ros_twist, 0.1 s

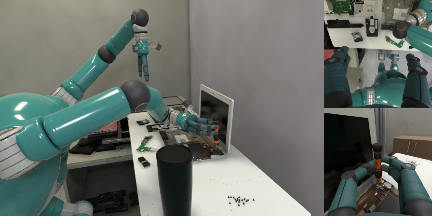R 697 -94 102, 66 -75 -7, -75 -66 1, 9, tips 0 -13 145, 12 13 146, -12 13 146. L 494 178 272, 0 0 -100, 0 -100 0, 126, tips 0 75 145, 12 -74 147, -12 -74 147. Camera 392 -761 411, 17 94 -30, 98 -20 -6

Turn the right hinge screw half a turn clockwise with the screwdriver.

right_twist: {linear: {x: -0.005, y: -0.001, z: 0.003}, angular: {x: 0.00, y: -0.03, z: 0.91}}
right_gripper: {position: 0.000}
right_thumb: {thumb_x: 0.000, thumb_y: 0.000, thumb_z: 0.000}
right_index: {index_x: 0.000, index_y: 0.000, index_z: 0.000}
right_middle: {middle_x: 0.000, middle_y: 0.000, middle_z: 0.000}
left_twist: {linear: {x: 0.000, y: 0.001, z: 0.000}, angular: {x: 0.00, y: 0.00, z: 0.00}}
left_gripper: {position: 0.126}
left_thumb: {thumb_x: 0.000, thumb_y: 0.000, thumb_z: 0.000}
left_index: {index_x: 0.000, index_y: 0.000, index_z: 0.000}
left_middle: {middle_x: 0.000, middle_y: 0.000, middle_z: 0.000}
